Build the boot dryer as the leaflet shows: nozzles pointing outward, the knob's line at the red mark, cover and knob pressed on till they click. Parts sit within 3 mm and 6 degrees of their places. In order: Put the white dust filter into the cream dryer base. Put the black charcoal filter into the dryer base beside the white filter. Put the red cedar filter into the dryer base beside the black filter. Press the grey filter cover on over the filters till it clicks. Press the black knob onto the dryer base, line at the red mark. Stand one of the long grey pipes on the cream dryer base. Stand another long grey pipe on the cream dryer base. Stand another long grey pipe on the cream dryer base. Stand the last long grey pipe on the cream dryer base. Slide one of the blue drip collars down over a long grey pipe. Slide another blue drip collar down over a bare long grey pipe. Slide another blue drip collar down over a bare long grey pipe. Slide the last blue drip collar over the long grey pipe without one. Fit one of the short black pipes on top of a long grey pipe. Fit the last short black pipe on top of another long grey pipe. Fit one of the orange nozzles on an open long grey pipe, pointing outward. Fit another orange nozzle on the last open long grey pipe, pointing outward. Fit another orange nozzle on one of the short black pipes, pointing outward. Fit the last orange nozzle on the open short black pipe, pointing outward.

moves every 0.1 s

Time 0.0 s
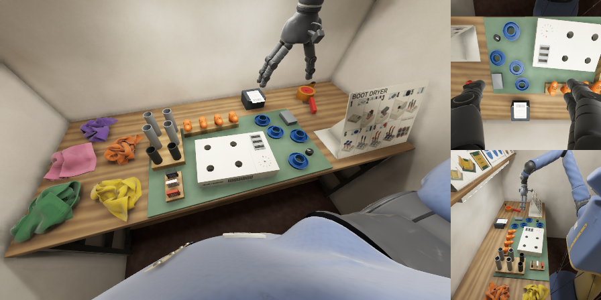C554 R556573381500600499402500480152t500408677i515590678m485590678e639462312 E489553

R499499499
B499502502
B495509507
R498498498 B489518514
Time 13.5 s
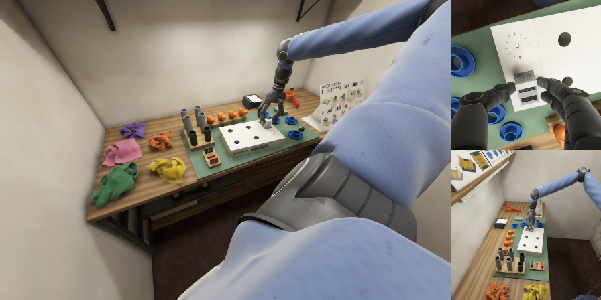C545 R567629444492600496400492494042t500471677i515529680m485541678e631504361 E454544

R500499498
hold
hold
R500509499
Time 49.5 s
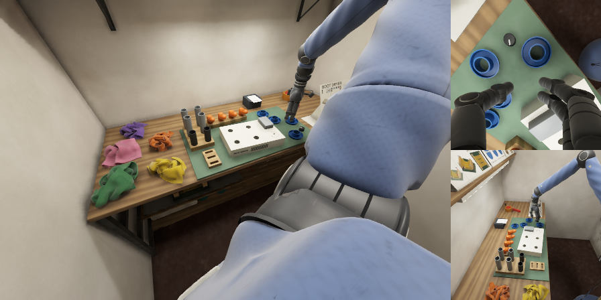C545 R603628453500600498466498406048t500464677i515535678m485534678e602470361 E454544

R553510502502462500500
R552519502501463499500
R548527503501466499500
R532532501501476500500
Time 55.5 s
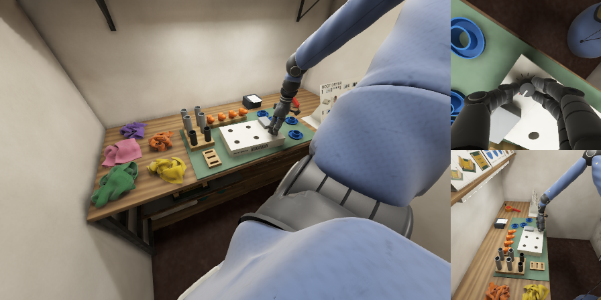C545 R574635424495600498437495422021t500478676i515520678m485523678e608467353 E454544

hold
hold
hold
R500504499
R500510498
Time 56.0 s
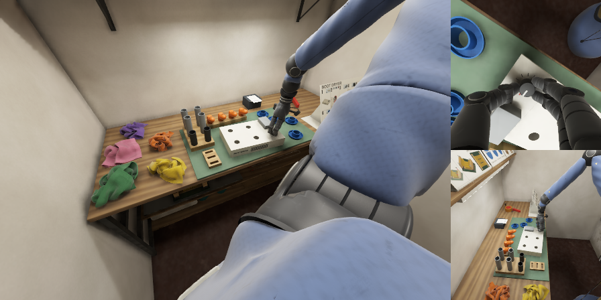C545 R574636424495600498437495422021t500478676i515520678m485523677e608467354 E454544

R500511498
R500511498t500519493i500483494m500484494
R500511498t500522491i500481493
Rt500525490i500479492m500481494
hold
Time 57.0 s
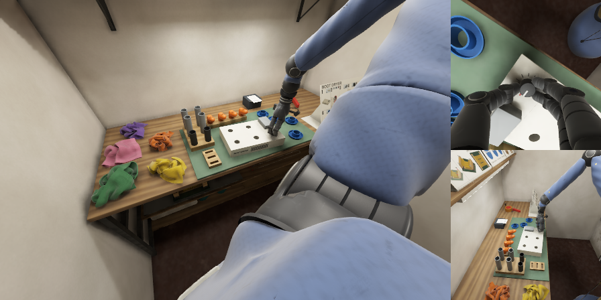C545 R574636424495600498437495422020t500479676i515521678m485523677e608468354 E454544

hold
hold
R500495498500500500500t500513495i500489496m500490497
R500494498t500501500i500500501m500501500
R500494498t500499500i500502500m500502500
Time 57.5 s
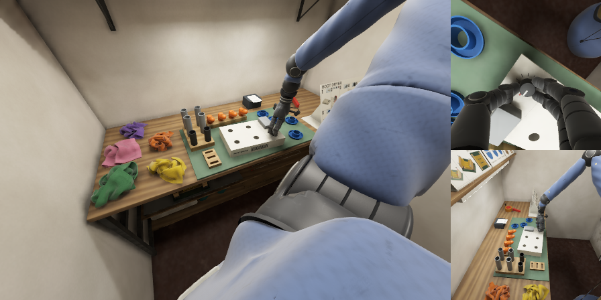C545 R574636424495600497437495422022t500478676i515521679m485524678e608468353 E454544

R500493498t500498500i500503500m500503500
Rt500497499i500503499m500503500
Rt500493499i500510499m500508499
Rt500490500m500507500
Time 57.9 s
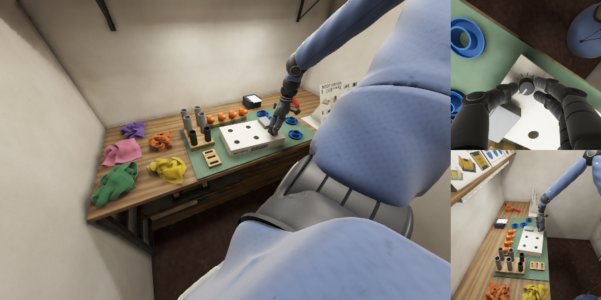C545 R574635424495600498437495422028t500475676i515524678m485527678e608467353 E454544

Rt500492501m500505500
Ri500503500
R499496498t500495500i500505500m500504500
R497485499500501500500i500505500m500505500
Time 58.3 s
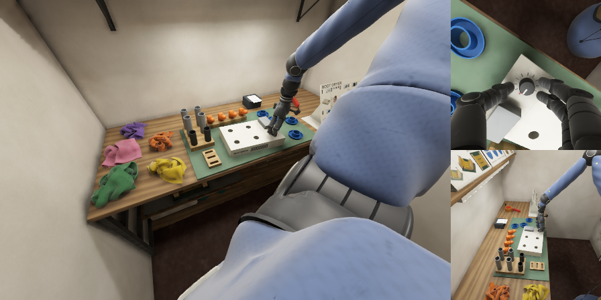C545 R574635424495600497437495422045t500465677i515533678m485533678e608467353 E454544

R492473500500502500500t500496500e493488493
R477467502500503500500
R461468504500504499500
R451475506500506499500e494504510
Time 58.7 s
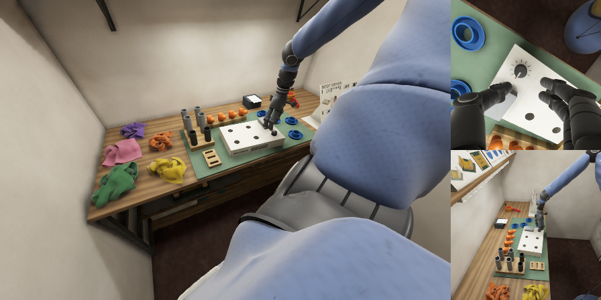C545 R564623426496600498434496425053t500462677i515537678m485537678e603461350 E454544

R448481507500506499500e501514516
R447484507500507500500e494513519
R446485507500507500500e482506521
R445486506500507500500e475503522
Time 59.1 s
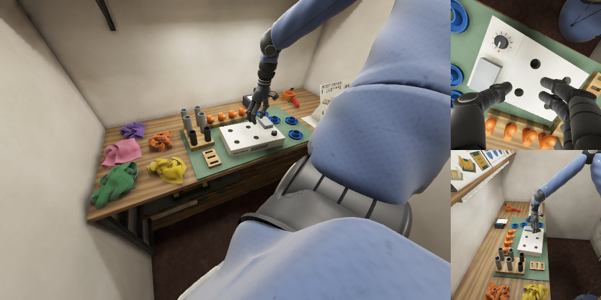C545 R542616429497600498427497432053t500462677i515537678m485537678e599463356 E454544

R445486506501508500500e472503522
R445487506501508500500e473505522
R445487506500508500500e481515526
R446487507500508500500e479516526
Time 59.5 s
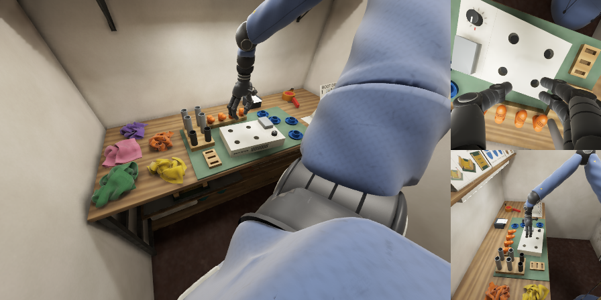C545 R519611432498600499419498441053t500462677i515537678m485537678e588465365 E454544

R447487507500508500500
R446487506501507500500e468509522
R445487506501507500500e470513524
R446488506500507500500e466512523
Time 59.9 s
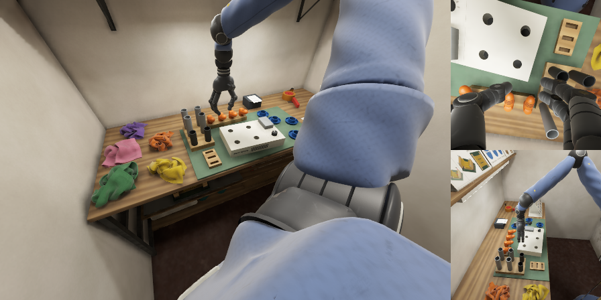C545 R496606436499600500413500451053t500462677i515537678m485537678e575468373 E454544

R446490507500506500500e465516524
R445496507500505500500e463518524
R448503506500505500500e465524526
R462512504501504500500e474524523
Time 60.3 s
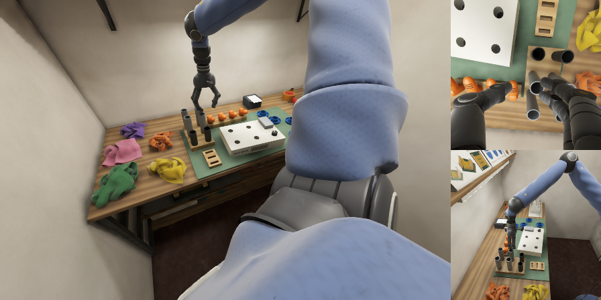C545 R473605439501600499409500458053t500462677i515537678m485537678e559473382 E454544

R480520501501503501500e485520517
R493514499e494512509
hold
hold
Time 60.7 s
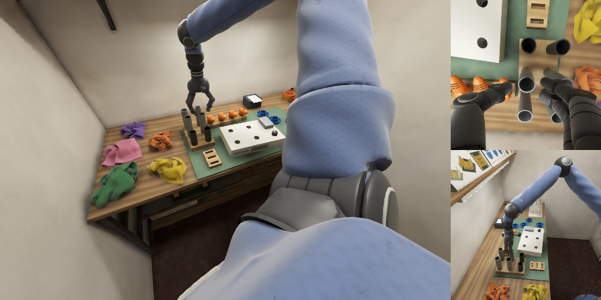C545 R468611439500600500408500461053t500462677i515537678m485537678e555478386 E454544

hold
R500499499500500500500
hold
R500504499t500505500i500495500m500495500
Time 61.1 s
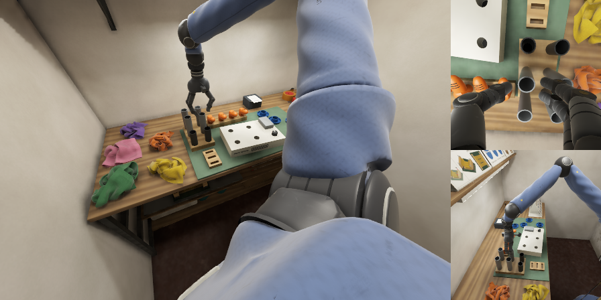C545 R468611440500600500408500461053t500462677i515537678m485537678e555478386 E454544

R500512499
R500517499t500505500
R500516499t500505500i500495500m500495500
R500511498t500505500i500496500m500496500
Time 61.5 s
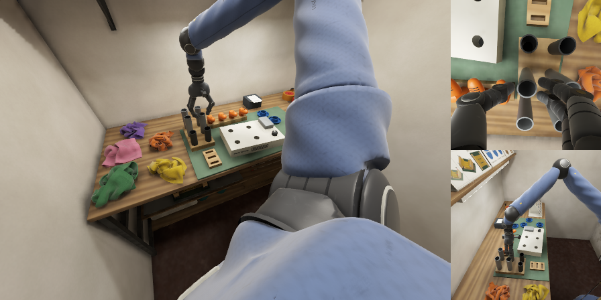C545 R468617440500600500408500461042t500467677i515532678m485532678e554481388 E454544

Rt500505500i500496500m500495500
Rt500505500i500496500m500496500
Rt500505500i500496500m500496500
Rt500505500i500496500m500496500
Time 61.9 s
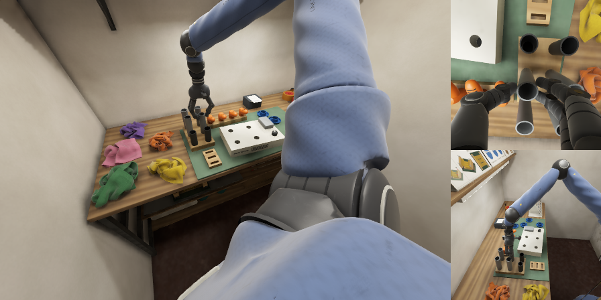C545 R468619440500600500408500461033t500472677i515528678m485528678e554482389 E454544

Rt500500499i500501500m500496500
Rt500504498i500497499m500498499
Rt500512496i500491498m500493498
Rt500519494i500486496m500489496
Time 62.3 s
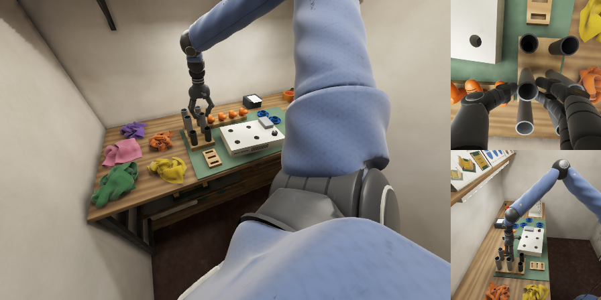C545 R468619440500600500408500461030t500474676i515527678m485526678e554482389 E454544

Rt500514495i500489497m500491497
Rt500513496m500490497
R500498498i500488496
hold
